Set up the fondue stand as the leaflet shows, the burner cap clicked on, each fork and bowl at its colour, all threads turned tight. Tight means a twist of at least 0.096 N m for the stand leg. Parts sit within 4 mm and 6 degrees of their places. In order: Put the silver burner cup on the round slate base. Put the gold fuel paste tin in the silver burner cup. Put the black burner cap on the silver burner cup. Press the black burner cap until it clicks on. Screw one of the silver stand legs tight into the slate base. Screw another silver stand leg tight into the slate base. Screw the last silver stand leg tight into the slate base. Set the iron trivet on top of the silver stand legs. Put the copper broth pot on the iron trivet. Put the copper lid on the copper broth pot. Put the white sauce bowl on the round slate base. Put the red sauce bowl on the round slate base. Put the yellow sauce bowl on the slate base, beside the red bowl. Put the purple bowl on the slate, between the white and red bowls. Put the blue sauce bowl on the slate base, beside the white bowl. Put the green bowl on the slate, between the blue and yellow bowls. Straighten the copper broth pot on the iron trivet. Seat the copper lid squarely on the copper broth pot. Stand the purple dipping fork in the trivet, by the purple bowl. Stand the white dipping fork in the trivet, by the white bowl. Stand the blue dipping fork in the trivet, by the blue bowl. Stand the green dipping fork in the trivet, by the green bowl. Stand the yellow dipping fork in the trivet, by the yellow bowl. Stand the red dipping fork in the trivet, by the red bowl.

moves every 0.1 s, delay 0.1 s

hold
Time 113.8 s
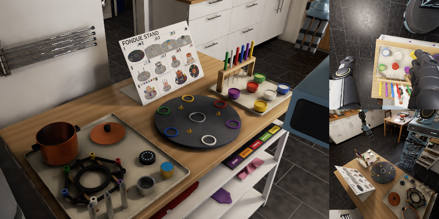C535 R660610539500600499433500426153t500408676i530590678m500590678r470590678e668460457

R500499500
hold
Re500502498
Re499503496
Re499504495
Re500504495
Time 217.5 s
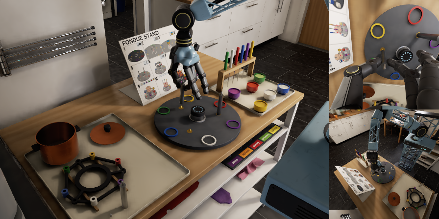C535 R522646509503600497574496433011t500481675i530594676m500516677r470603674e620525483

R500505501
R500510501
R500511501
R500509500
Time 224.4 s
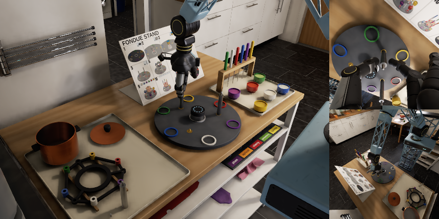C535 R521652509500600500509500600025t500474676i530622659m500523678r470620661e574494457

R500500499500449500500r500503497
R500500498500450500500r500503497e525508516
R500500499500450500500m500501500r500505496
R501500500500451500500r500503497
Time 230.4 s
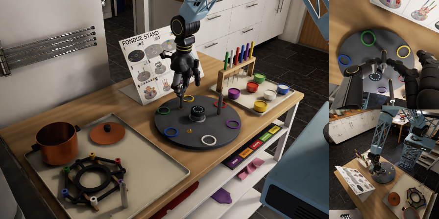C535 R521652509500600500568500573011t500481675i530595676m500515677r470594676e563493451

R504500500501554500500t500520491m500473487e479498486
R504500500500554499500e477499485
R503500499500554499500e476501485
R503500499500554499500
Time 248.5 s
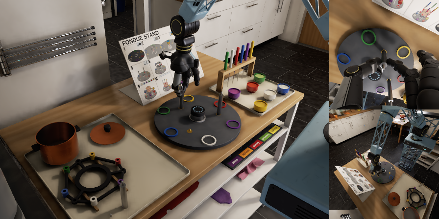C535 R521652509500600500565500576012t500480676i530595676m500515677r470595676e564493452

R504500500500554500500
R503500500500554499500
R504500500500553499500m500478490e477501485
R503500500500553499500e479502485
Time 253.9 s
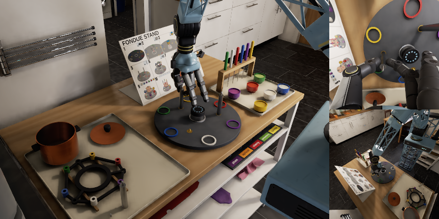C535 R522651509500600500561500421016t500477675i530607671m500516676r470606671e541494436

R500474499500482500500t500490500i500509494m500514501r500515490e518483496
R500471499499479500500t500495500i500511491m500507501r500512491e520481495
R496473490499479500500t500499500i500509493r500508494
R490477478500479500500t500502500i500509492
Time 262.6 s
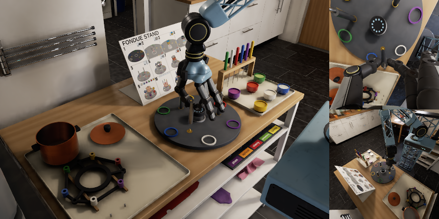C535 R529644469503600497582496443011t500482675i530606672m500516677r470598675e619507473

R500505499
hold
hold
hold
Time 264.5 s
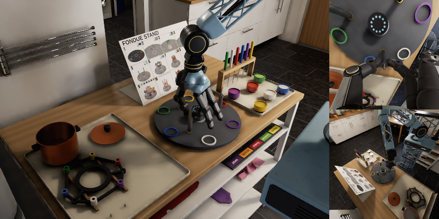C535 R528652469503600498582496443011t500481675i530606672m500515677r470598675e616510476

R502502500500537500500
R501502500499544500500e492488493
R502501500499545499500
R502501500499545499500e490486491
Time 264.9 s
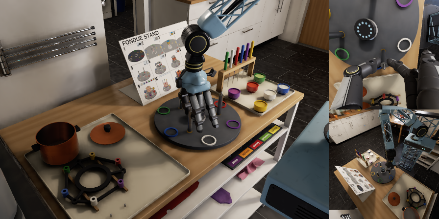C535 R528652469501600496535496406011t500481675i530606672m500515677r470595676e612505473

R501501499500544500500
R502501500500544500500
R501502500499545499500e486485488
R501501499499545499500
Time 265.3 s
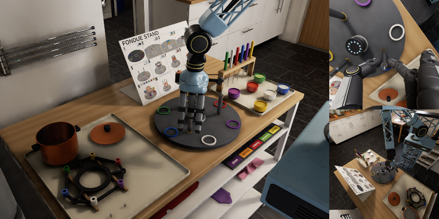C535 R528652469499600496469496405011t500481675i530606672m500515677r470595676e606498467

R501501499500545500500e483484486
R501502499500546500500
R501501500499546500500
R501501500499546500500
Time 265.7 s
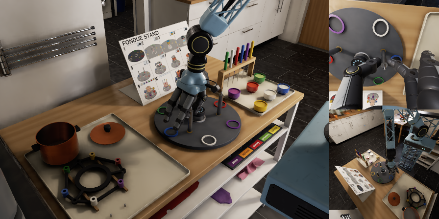C535 R528652469496600498416496446011t500481675i530606672m500516677r470595676e599490461

R501502500500547499500
R501502500500548499500e474487481
R501502500499549500500
R501502500499549500500
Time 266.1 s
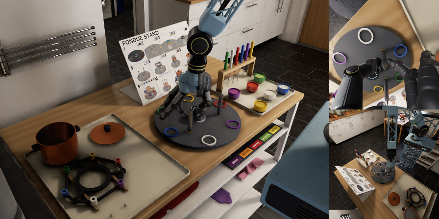C535 R528652469496600501401496516011t500481675i530606672m500516677r470595676e588484452

R501502500500550499500
R501502500500552499500
R501502501500553500500
R501502501500553500500
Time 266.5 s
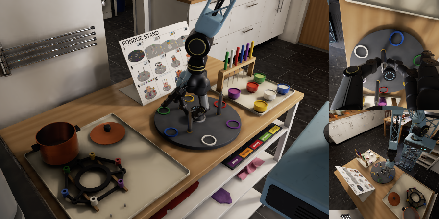C535 R528652469497600503440496580011t500481675i530606672m500515677r470595676e575480443

R502502501500554499500e474497482
R502502501500556499500
R502502502500558500500
R502502502500558500500
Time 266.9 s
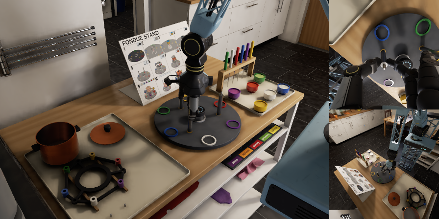C535 R528652469500600504520496598011t500481675i530606672m500515677r470595676e564478434

R503502502500557499500t500521491m500470485
R503502502500557499500
R503502501500558500500e480503488
R503502501500558500500
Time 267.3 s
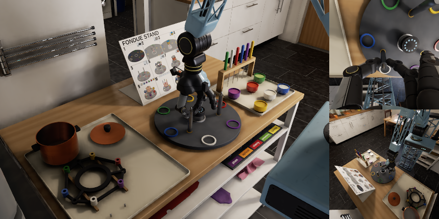C535 R528652469503600502588497548011t500480675i530606672m500514677r470595676e555479428

R503502502500558499500
R503502502500557499500
R504502502500557500500e483506489
R504502502500558500500m500472486e484506489
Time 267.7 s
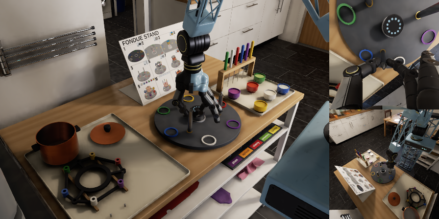C535 R528652468503600498593497465011t500480675i530606672m500514676r470595676e547480422

R504502502500551499500e484506490
R504502502500529499500
hold
hold
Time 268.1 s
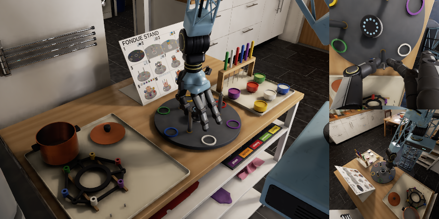C535 R528652468502600497567496426011t500480675i530606672m500514677r470595676e543481419

Rt500519492m500475488
Rt500509497i500501499m500488496
Rt500499500i500501500m500499500
R504502502500496500500m500501500
R503502502501476500500i500502499
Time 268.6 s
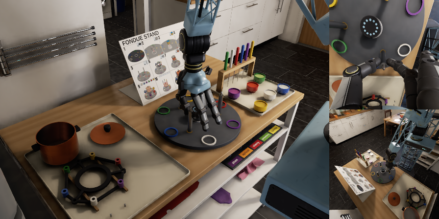C535 R528652469502600497569496428014t500478675i530605672m500516677r470595676e543481419

R501501500501455500500t500500499m500501500
R500500499500445501500t500499500i500499501m500502500
R500500499500443501500t500497500i500499500m500504500
R500500499500443501500m500503500e525496519
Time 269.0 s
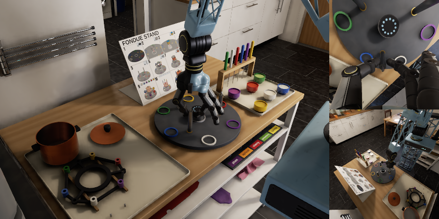C535 R529652469502600500600498495018t500476676i530606672m500517677r470595676e550480424

R500500498499443501500t500498499
R500500500499443502500
R500500501499443502500t500500499
R499499500499443501500t500501500
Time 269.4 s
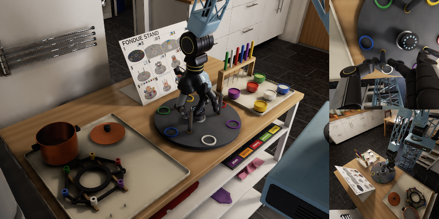C535 R528652469500600501568499574022t500474675i530600675m500519677r470595676e561479433

R499499499499444500500i500512493m500502500r500508496
R499500499500444500500t500501501i500510494m500503501r500515492
R499500500500444500500i500515490m500504501r500520488
R500500500500444500500t500500501i500517487r500519488e525505521
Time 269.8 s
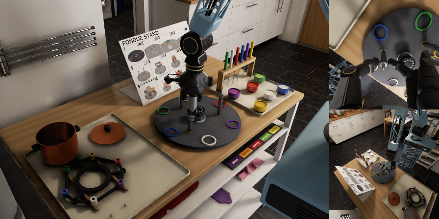C535 R528652469500600501488500599023t500475675i530609670m500521678r470608669e569480440

R500500500500444500500r500515489
R500500499499445500500r500510492
R499500499499446500500m500501500
R500500499500447501500i500505496r500503497
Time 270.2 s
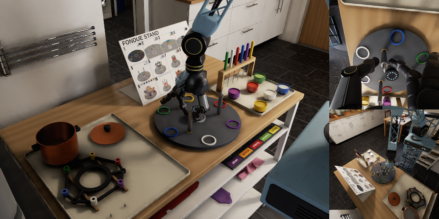C535 R528652469501600500417500556025t500475676i530619662m500523678r470623658e580483448

R501500499500449501500
R501500499500450500500i500505496r500501499
R500500500500450500500e523512519
R500501500500451500500
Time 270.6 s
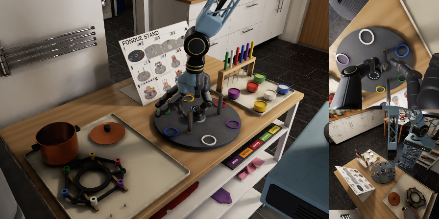C535 R528652468500600500402500481026t500475676i530624658m500523678r470624657e589487455

R501500500500453501500
R500500499500454500500i500502498e522514516
R500500500500454500500
R500500500500454501500
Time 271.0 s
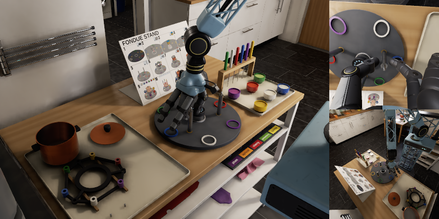C535 R528652469500600500439500421026t500475676i530623659m500524678r470624657e599493462

R500500500500455501500
R501500500501456500500e516514513
R500500500501457500500
R500500500500457500500
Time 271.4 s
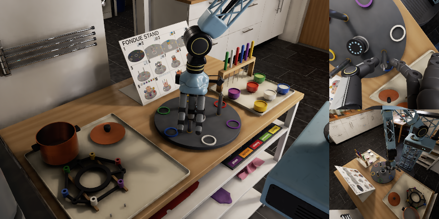C535 R529652469500600500502500400026t500475676i530623659m500524678r470624657e606498468

R500500500500457500500e515515511
R500500501501457501500
R500500500500458501500e515515510
R500500500500458500500
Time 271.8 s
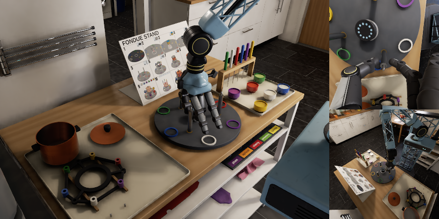C535 R529652469500600500563500422026t500475676i530623659m500524678r470624657e613505472

R500501500500469500500
R500500500501487500500
hold
hold
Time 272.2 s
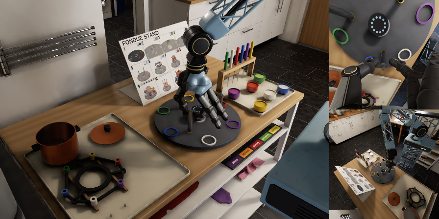C535 R529652469500600500582500443026t500475676i530623659m500524678r470624657e615507474

Ri500502498
Rt500504500m500496500
R500500500t500505500m500495500
Rt500505500
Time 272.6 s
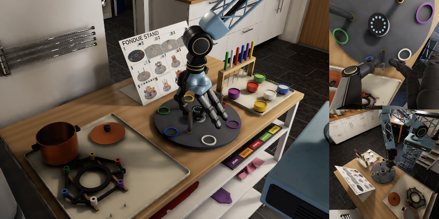C535 R529652469500600500582500442021t500477676i530622660m500521678r470624657e615507474

Rt500505500m500495500
R500500500500501500500t500501500m500499500
R501500499500504500500t500507497i500501499m500490496r500497503e502502501
R501500499499518500500t500514494i500497502m500481491r500495505
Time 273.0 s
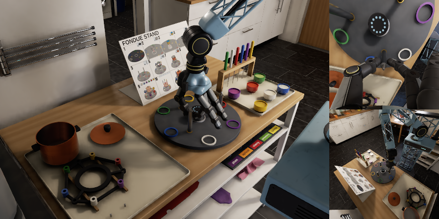C535 R529652469500600500580500440015t500479676i530622660m500517678r470624657e615507474

R500500500499534500500t500518492i500494505m500475488r500493506
R500500499500542500500t500521491i500492506m500474487r500492506e487485491
R500499499500544500500t500521491i500494504m500472486r500492506
R500499500499544500500t500522490i500495503m500470485r500492506
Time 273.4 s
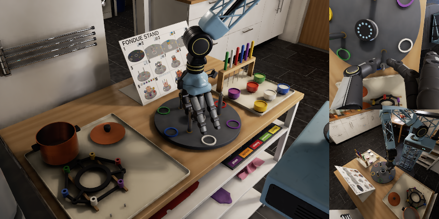C535 R528653469500600500534500406012t500480675i530610669m500515676r470615664e610502470

R500499500499544499500i500499501r500492505e485486489
R500499499500543499500r500492505
R500499500500543500500i500503498r500492505
R500499500500544500500m500471486r500492505e485487488
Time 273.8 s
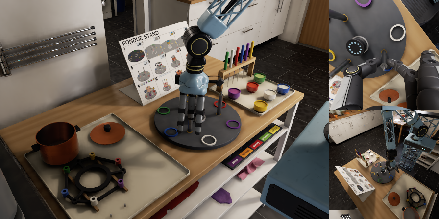C535 R528652469500600500469500405011t500481675i530607671m500515677r470606670e602495465

R500499500499545500500t500521491r500492505
R500499500499546500500
R500500500500547499500
R500500500500547499500e480488485
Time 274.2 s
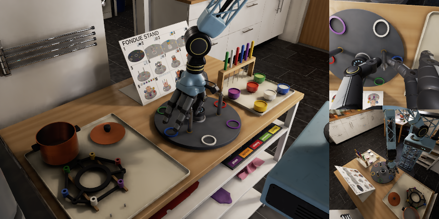C535 R528652469500600500415500448011t500481675i530605672m500516677r470599675e594489459

R500500501500548500500t500519491m500472486
R501500501500549500500
R500500501499550499500
R501500501499551499500e480491485
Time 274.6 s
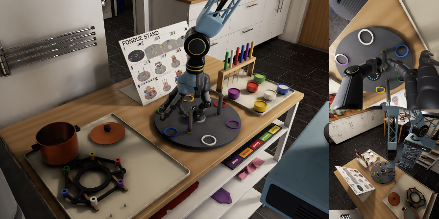C535 R528652469500600500402500520011t500481675i530605672m500516677r470598675e585485452

R501500501500553500500
R501500502500554499500
R502500502500554499500e480494484
R502500502500555499500
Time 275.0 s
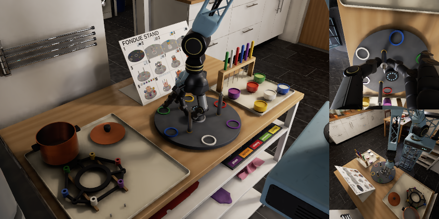C535 R528652469500600500448500585012t500481675i530605672m500516677r470598675e576481445

R503500502500556500500t500520491m500471486
R503500501500557500500
R504500501500557499500
R504500501499557499500
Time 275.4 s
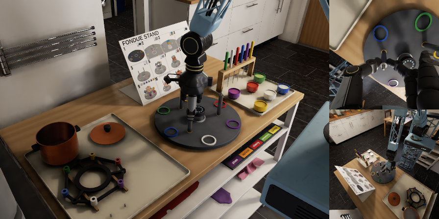C535 R528652469500600500531500595011t500480675i530605672m500515676r470598675e566479437

R504500501500557500500e483498486
R504500501500556500500
R504500500500556499500
R503500500500557499500
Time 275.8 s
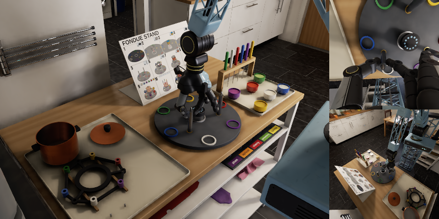C535 R528652469500600500593500538011t500479675i530605672m500514676r470598675e558479430

R503500500500557499500m500474487
R503500500500556500500e481502484
R503500500500556500500
R503500501500556499500
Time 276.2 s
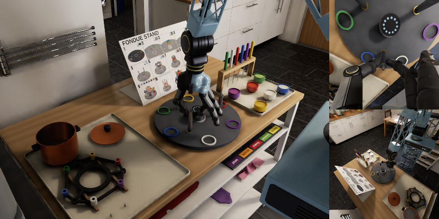C535 R528652469499600500589501454011t500480675i530605672m500514676r470598675e549479423

R503500501500540499500
hold
R503500502500503500500
Rm500475488
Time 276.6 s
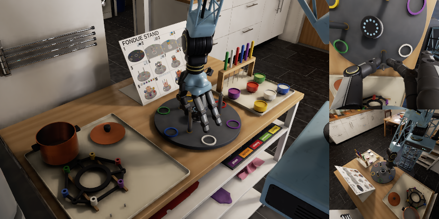C535 R528652468500600500566500425011t500480675i530605672m500515677r470598675e544480419

Rt500518492m500477489
R503500501t500508497i500501499m500489496
Rt500499500i500501500m500499500
Rm500501500
R502500500500498500500t500499500i500502499e503500502
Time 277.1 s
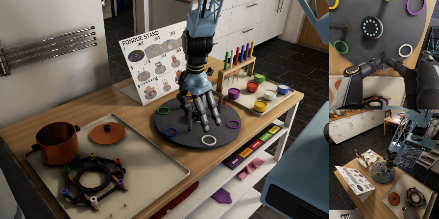C535 R528652469500600500566500425013t500479676i530603673m500516677r470598675e544480419

R501501500500481500500t500499500e509498507
R500501499500459499500t500498500i500501500m500502500r500502499
R500500500500447499500t500496500i500501500m500504500e520497517
R500500500500443500500t500496499
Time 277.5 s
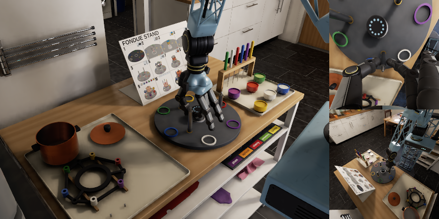C535 R529652469500600500590500457017t500476676i530606672m500517677r470599675e550480424

R500499500499443501500
R499499499499444500500
R499500500500444500500i500499501
R499500500500443500500t500501500i500501500
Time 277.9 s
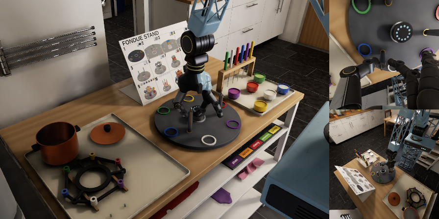C535 R528652469500600500591499542024t500473675i530606672m500520677r470600675e558479431

R500500500499443500500i500509494m500502501r500512493
R499500500499444501500t500501501i500513490m500503501r500518488
R499500499500444501500i500510492r500518488e524502520
R500500499500444500500i500505496r500514489
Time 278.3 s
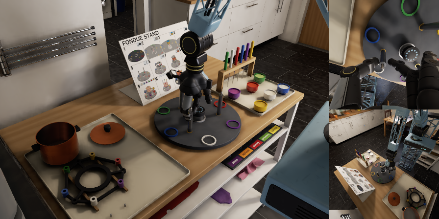C535 R528652469500600500526500596025t500474675i530613667m500522678r470612667e568479438

R500500500500444500500i500505496r500509493
R499500500500444500500i500513489m500501500
R500500499500445500500r500503497
R500500499499446501500e526508520
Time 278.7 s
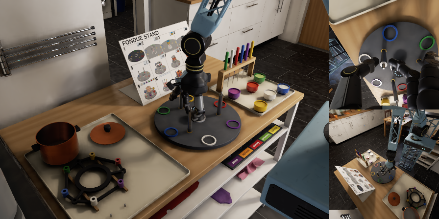C535 R528652469500600501444500583026t500474676i530617663m500523678r470623659e576481445

R500500499499447500500i500505496r500503497e528509521
R500500500500448500500i500505496
R500500499500449501500i500503497
R500499499500450501500i500501499r500504496
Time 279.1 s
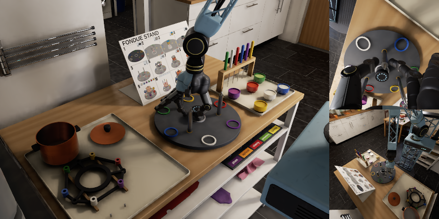C535 R528652469500600500401500516026t500474676i530624657m500523678r470622659e587485453

R500500500500451500500i500501499e522512518
R500500500500452500500
R500500500500453500500r500503498
R501500499501454501500e520513515
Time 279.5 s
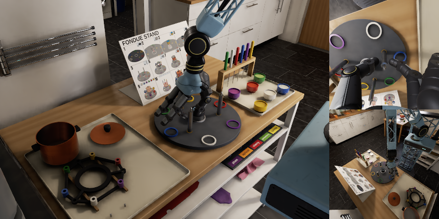C535 R528652469500600500417500444026t500474676i530623658m500523678r470622659e596491461

R500500499500455501500r500503497
R500500500500455500500r500501499
R500500501501456500500
R500500500501457500500e517514512
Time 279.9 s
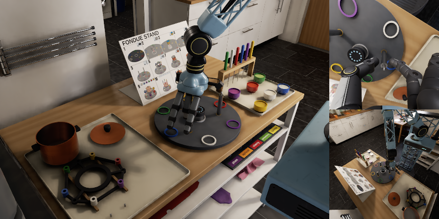C535 R528652469500600500472500404026t500474676i530623658m500523678r470625657e604496466

R500500499500457500500
R501500500500457500500
R500500501500457501500
R500500500500457501500e515516510
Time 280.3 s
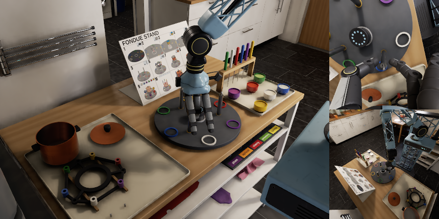C535 R529652469500600500537500407026t500474676i530623658m500523678r470624657e611503471

R501500501501458500500
R500500500501465500500e511513508
R500500499500481500500
hold
